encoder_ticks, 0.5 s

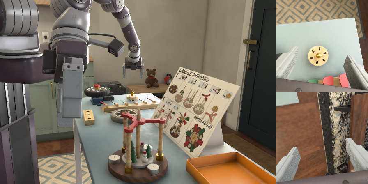R joints 32 -3 47 112 93 -18 19, 322 -437 305, 15 -47 -87, 49 -73 48, 94. L joints 65 33 63 50 119 -20 93, 216 677 159, -11 47 -87, 98 22 0, 94. Torso joints 857. Base. Camera 512 -825 459, -17 95 -26, 98 18 2
2416,2010,2580,3321,3109,1838,2261,94,2787,2428,2764,2616,3405,1823,3109,94,857,0,0,2048

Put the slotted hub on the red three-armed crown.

2417,2010,2580,3321,3109,1838,2261,94,2789,2560,2794,2480,3337,1836,3179,94,857,0,0,2048
